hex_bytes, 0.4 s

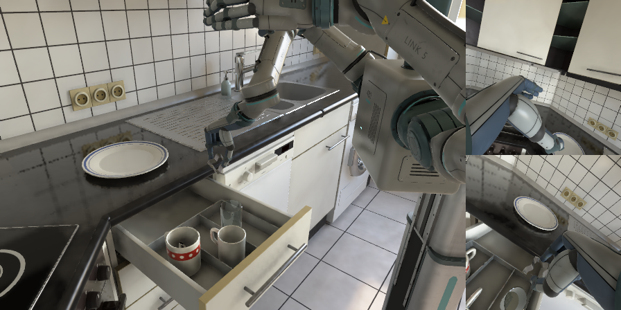R -46 380 767, -10 99 -7, -77 -4 64, 17, tips 16 17 122, 15 64 123, 7 33 70, -8 29 64, -17 31 57. L 10 28 605, -57 42 70, 82 37 44, 93, tips 15 10 122, 21 -103 119, 4 -105 123, -13 -106 119, -28 -102 98. Camera 599, 0 43 90, 100 0 0

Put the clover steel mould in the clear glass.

71A655AEA80A4D175AFBA800800800800800800800800800800800800800800800800800800800800800000800800800800800800800800800800800800800800800
